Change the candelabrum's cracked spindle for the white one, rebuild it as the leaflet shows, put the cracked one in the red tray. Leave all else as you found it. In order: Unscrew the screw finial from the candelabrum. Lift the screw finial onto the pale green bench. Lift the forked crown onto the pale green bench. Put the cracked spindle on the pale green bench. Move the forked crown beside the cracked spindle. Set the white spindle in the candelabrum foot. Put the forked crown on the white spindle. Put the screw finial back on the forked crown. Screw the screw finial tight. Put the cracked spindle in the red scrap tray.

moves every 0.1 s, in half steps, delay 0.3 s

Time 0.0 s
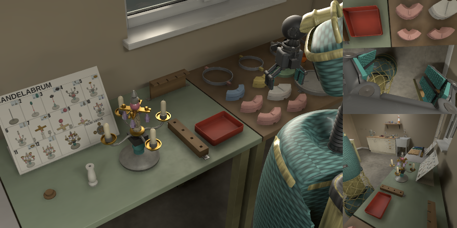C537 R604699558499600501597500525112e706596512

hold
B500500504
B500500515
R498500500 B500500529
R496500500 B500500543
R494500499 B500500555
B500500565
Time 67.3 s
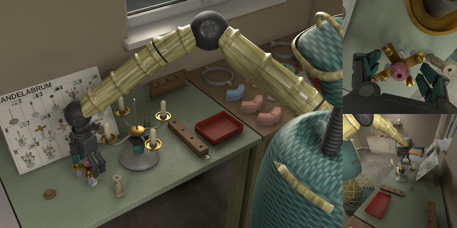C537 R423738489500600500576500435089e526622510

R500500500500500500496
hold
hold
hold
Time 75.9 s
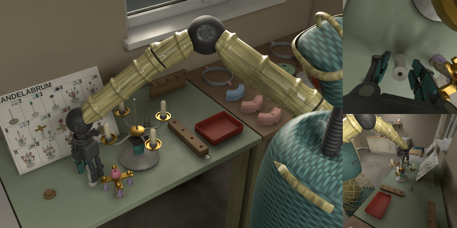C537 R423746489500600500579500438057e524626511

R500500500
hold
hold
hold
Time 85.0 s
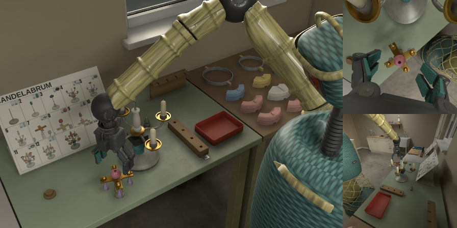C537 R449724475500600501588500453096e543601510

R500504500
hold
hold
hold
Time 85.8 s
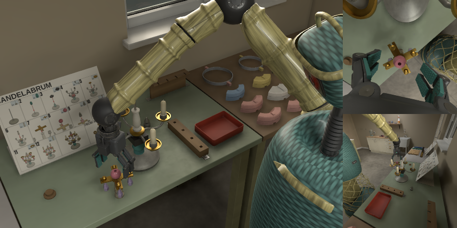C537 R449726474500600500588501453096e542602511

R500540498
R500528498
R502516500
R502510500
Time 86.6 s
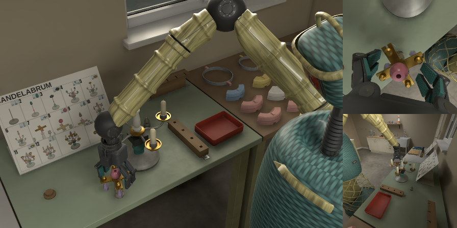C537 R449739474500600500588500452096e537607510

hold
hold
hold
R500500500500500500496
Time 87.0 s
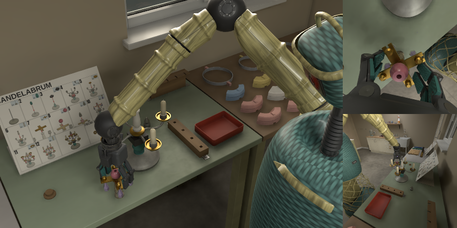C537 R449738474500600499588500453081e537607510

hold
hold
R500486498e504498504
R500468500500498498500e511492507
R500444502500490500500e523482510
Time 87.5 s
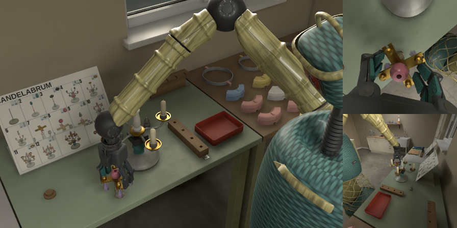C537 R449738474500600500588500452080e537607510

R500422502500482500500e533476515
R502406504500474500500e540474522
R501396508500468500500e544476526
R503392512500464500500e545478531
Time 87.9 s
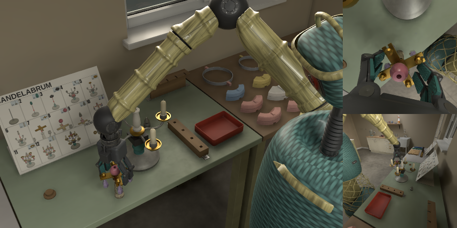C537 R449730475500600500590500457080e542604512

R504390517500462500500e545482533
R506392523500460500500e543486532
R507394527500460498500e543488530
R511398533500462498500e541490532
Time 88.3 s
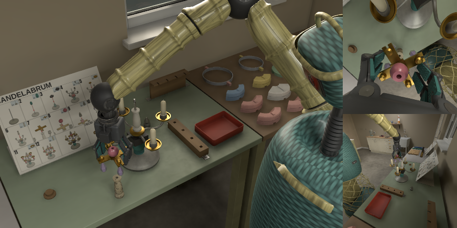C537 R449711476500600500597500477080e549600517

R512402539500462500500e541494532
R513406550500460500500e543496536
R516410560500460500500e543500536
R519420568500462498500e542504540
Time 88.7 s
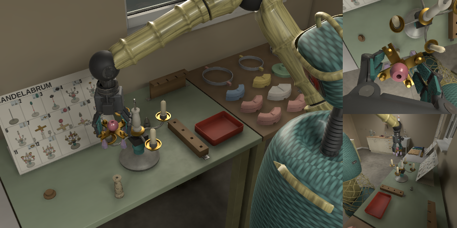C537 R452686483500600500600500510080e561596526

R523432577500462498500
R524456579500468500500
R524480579500476500500e538518544
R523504573500484500500e530524543
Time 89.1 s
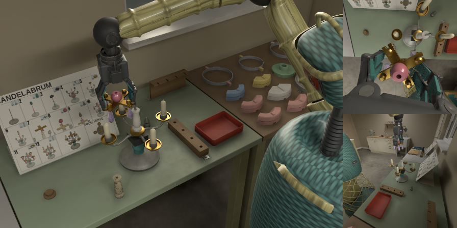C537 R456667497500600500592500539080e571597535

R520524566500490498500e524524539
R519548556e519524536
R516566546500498500500e515528534
R509576533e507528529
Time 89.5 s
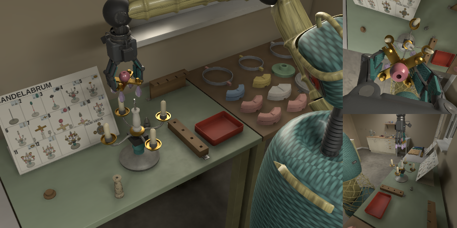C537 R460664512500600500585501553080e577600542

R506572521e500526522
R503558506e497518514
R502540500e495514508
R502524500e495508506
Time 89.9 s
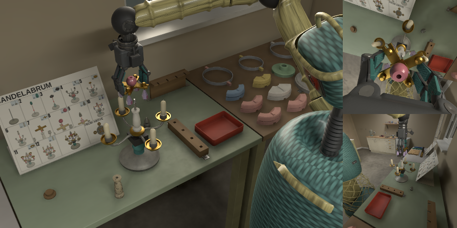C537 R463679523500600499584500555080e580608550

R500514500e498504504
R500506498e498502502
R500502498
hold
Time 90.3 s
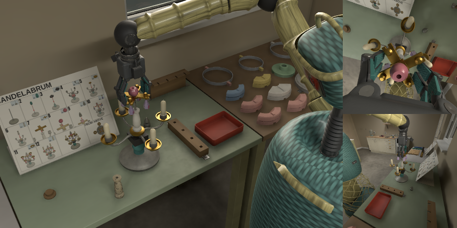C537 R464687523500600500584500555080e579610552

R500498500
hold
hold
hold
hold
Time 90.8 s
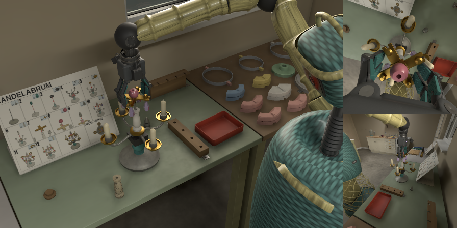C537 R464689523500600500584500555080e579610552

R500502498
R500506498
R500508498
R500508498
R500508498
R500508500
R500508500
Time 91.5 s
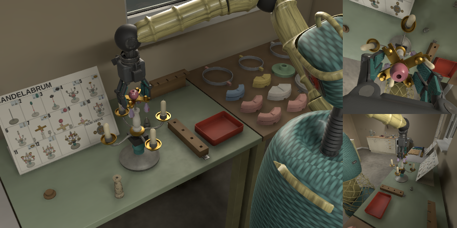C537 R464690523500600500584500555080e579610552

R500508498
R500508498
R500508498
R502510498
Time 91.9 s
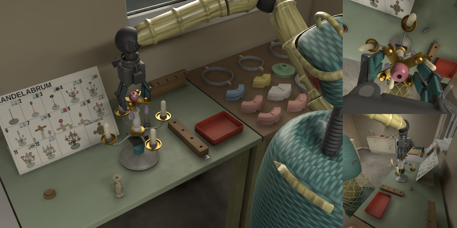C537 R464693523500600500584500555080e578611552

R502510500
R500508500e498508504
R500508500e498508504
R500508498e498506504
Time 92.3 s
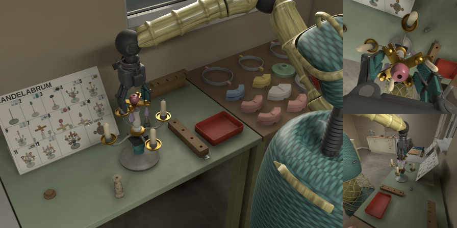C537 R464695523500600500584500555080e578611552

R500508498
R500508500
R500508500
R500508500
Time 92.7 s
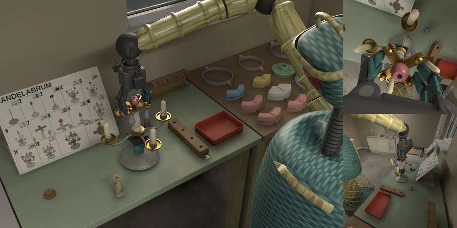C537 R464697523500600500584500555080e577613553

R500508498
R500508498
R500508500
R500508500
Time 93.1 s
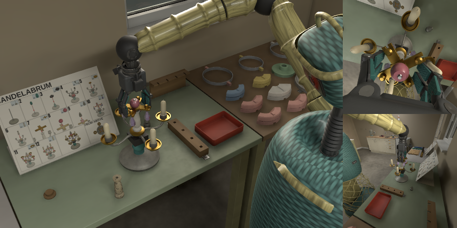C537 R464700523500600500584500555080e577614554

R500506500
R502506498
hold
R500498500
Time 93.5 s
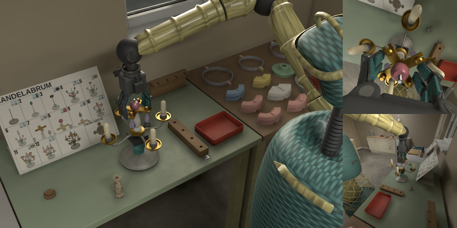C537 R464702523500600500584500555080e576614554

hold
hold
hold
hold
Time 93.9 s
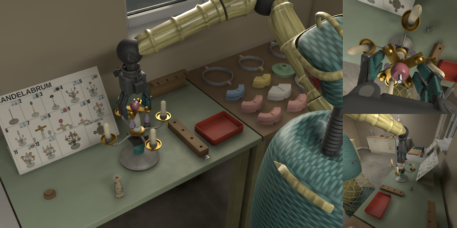C537 R464702523500600500584500555080e576614554

hold
R500500498500500500515
hold
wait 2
R500494500
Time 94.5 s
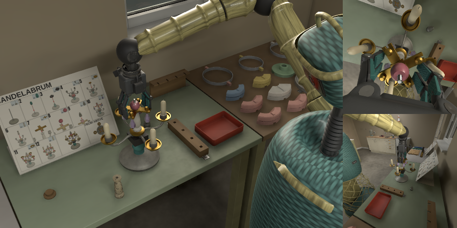C537 R464702523500600500584500555083e576614554

R500480500
R500456500500498500496
R500426500502492500500e515478491
R501408506500482500486e519480494
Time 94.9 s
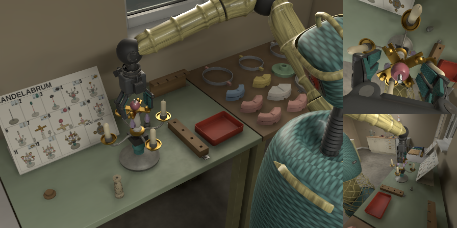C537 R464701523500600500584500555095e577613553

R502408520500462500500e520492504
R502420540500440500487e519508516
R504446559500422498500e517528530
R507474573500410498487e516542538
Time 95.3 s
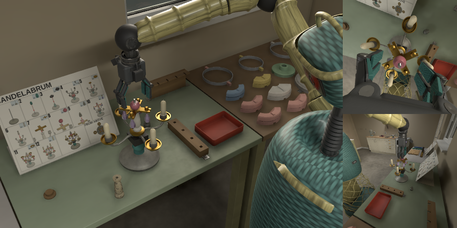C537 R464687524500600500580500560081e579610552

R508506585498408500500e518554546
R509532593498410500500e517562548
R509558593500410500500e515570548
R507578587502408500500e514574546
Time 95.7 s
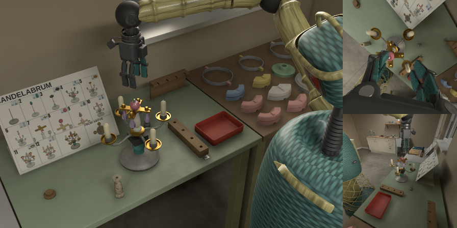C537 R465675535500600500537500593057e583614557

R507594575500404500500e510578543
R507604567500404500500e510580541
R507612555500412500500e507578535
R506618545500422500500e505572529
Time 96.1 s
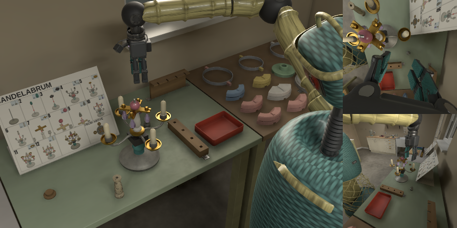C537 R467688557500600500462500593057e587633570

R503620532502444500500e502570524
R502620524502466500500e502564520
R502608516500482502500e499552514
R503594508e497542510
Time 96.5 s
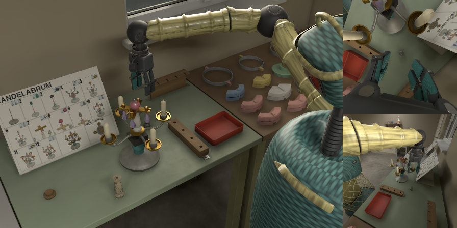C537 R469710567500600499419501558057e588646575

R502568502e495530506
R500548498e496522504
R498528498e496512502
R500516500e498508502
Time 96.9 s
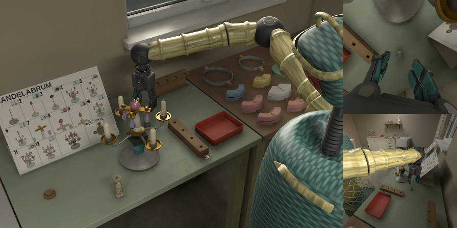C537 R469733572500600500410500544057e588658578

R500508500
R500504500
R500502498
hold
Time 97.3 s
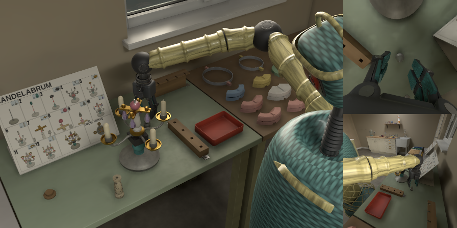C537 R469741572500600500410500544057e587661579

hold
hold
R500514500
R500532500
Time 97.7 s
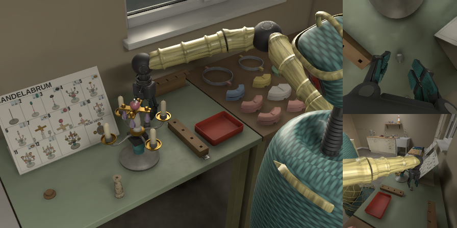C537 R469742572500600500410500544057e587661579

R498550500e490524501
R498556498e494532503
R500548498
R500532500
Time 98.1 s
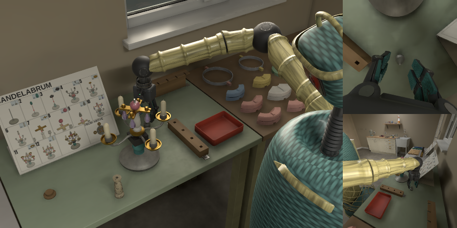C537 R469746572500600500410500544057e587662579

R500518498
R500510498
R500504500
hold
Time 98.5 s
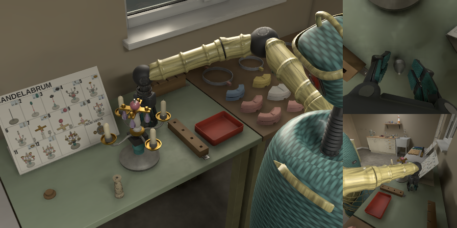C537 R469756572500600500410500544057e585668580

R500500500500500500466
hold
hold
hold
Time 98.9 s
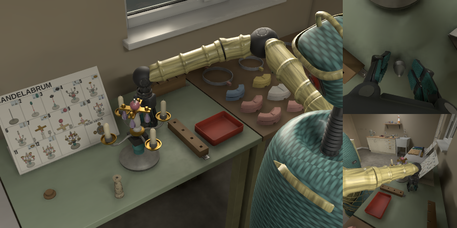C537 R469757572500600500410500544052e585668580

hold
hold
R500480500500484500494
R500456500500466500500e508488501
R500428498500450500500e508476499
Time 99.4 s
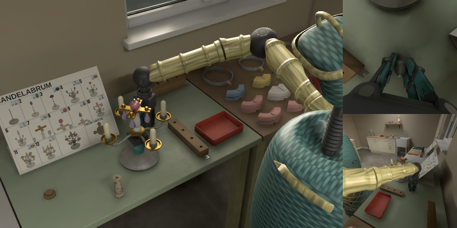C537 R469757572500600500410500544027e585668580

R500408496500438498500e508466497
R499386492500430498500e509458495
R497372488500426500500e507452493
R496368480500426500500e505452490
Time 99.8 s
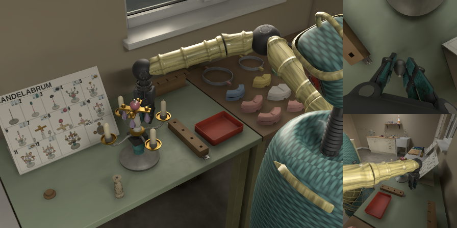C537 R469743572500600500401500511027e587663579

R497370472500426500500e499452488
R494374461498426498500e494450483
R493378449498426498500e488452481
R493386433500424498500e484456480
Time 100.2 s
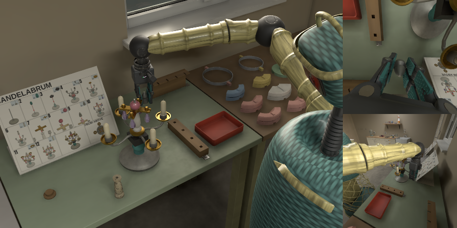C537 R468718568499600500407500463027e588656578

R492398417500426500500e480460480
R490416399500432500500e472466477
R489438388498442500500e464470474
R489466390498456498500e462480476
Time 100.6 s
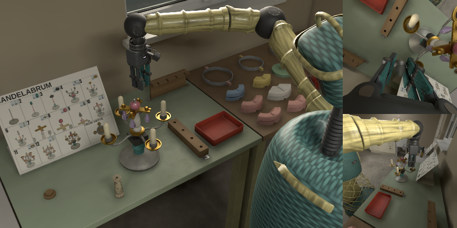C537 R467693556500600501441500419027e587645575

R489486403498468500500e464488480
R491502425500484500500e473498487
R495508449
R499512472498500500500
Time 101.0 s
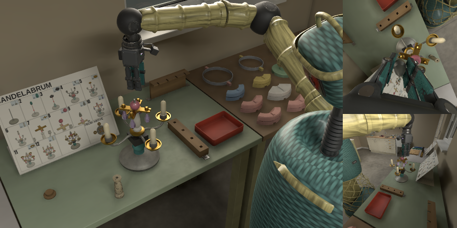C537 R465682531500600500479500402027e578638568

R499510488
R500506496
R500504498
hold
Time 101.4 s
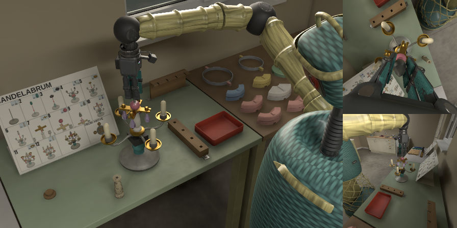C537 R464684523500600500481500402027e575638567

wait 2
R500502500
R500506500
R500508500
R500508500
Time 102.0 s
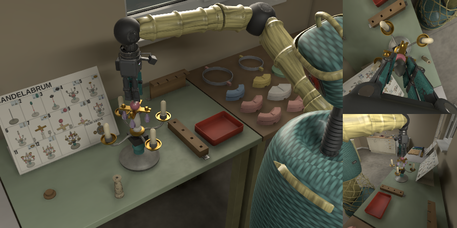C537 R464684523500600500481500402027e575639567

R500508498
R500508498
R500510500
R500508500
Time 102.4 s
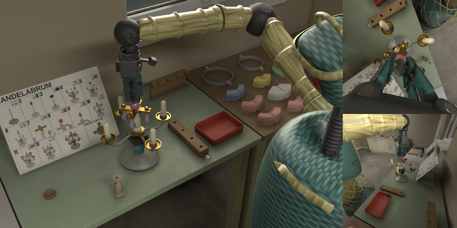C537 R464686523500600500481500402027e575639568

R500508500
R500498500
hold
hold
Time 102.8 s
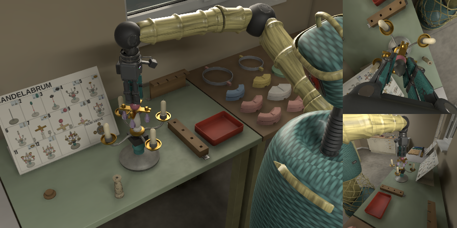C537 R464688523500600500481500402027e575640568

hold
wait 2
R498498500500516500500
R498498500500536500500
R498498500502564500500e503484494
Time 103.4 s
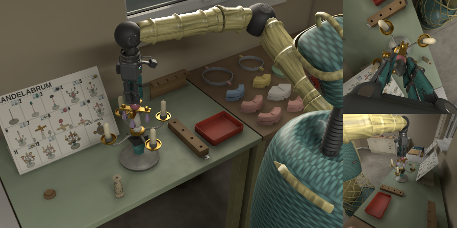C537 R464688523500600500481500402027e575640568

R500500500502590500500
R500500500502602500500e507468489
R500500500502604500500
R500500500502604500500e506464484
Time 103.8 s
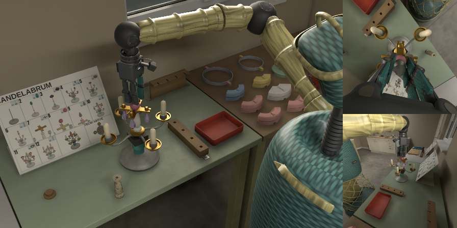C537 R464688523500600500441500419027e576636567

R500500500502604500500
R500500500502604500500e504464482
R500500500502604500500
R500500502502606500500e504462478
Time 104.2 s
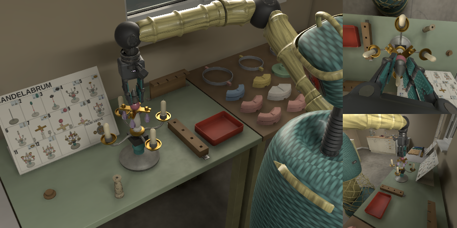C537 R464688523500600500403500475027e577630564

R500500500502604498500
R500500502502604498500e502462476
R500500500502604500500
R502500502502604500500e503458472
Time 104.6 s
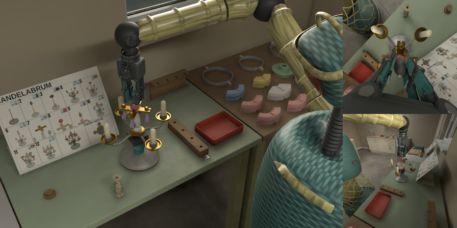C537 R464688523500600500419500558027e578620559

R502500500502604498500
R502500500502604498500e499456466
R502500500502604498500
R502500500502604500500e500456460
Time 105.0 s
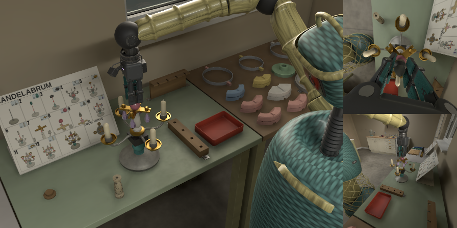C537 R464688523500600500473500596027e579614555

R502500500502604498500
R502500500502602498500e495454453
R502500500502604498500
R502500500502604498500e491454445
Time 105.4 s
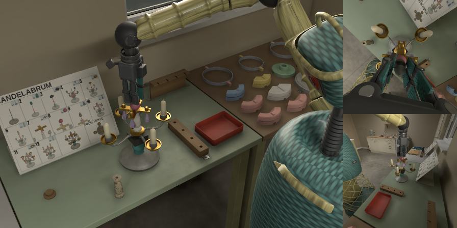C537 R464688523500600499557501582027e579602545

R502500500502604498500
R502500502502604498500e488456437
R502500502502604498500
R502500502502604498500e483460430
